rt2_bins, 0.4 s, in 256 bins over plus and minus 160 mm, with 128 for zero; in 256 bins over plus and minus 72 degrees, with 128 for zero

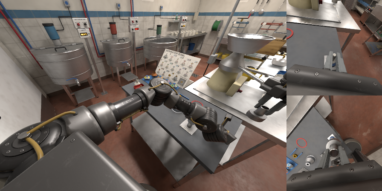R 620 -227 270, 0 0 -100, -73 -69 0, 28. L 614 -188 65, 71 -45 -54, -53 -85 0, 11. Base. Camera 121 46 571, 64 42 -65, 55 -84 0

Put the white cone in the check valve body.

0 128 128 128 128 128 128 255 127 131 177 128 128 128 235 128 128 128
